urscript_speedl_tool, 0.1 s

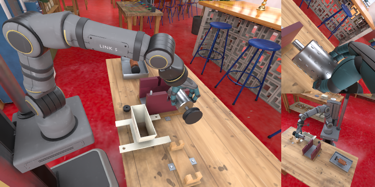R 149 328 356, 0 100 0, 97 0 26, 44, tips 13 11 105, 18 67 105, 3 68 105. Camera 516, 3 64 77, 100 -4 0

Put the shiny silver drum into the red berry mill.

speedl(in_tool([0.236, 0.027, -0.002, 0.00, 0.00, 0.00]), a=5)
rq_move(163)
set_thumb([0.000, 0.000, 0.000])
set_index([0.000, 0.000, 0.000])
set_middle([0.000, 0.000, 0.000])
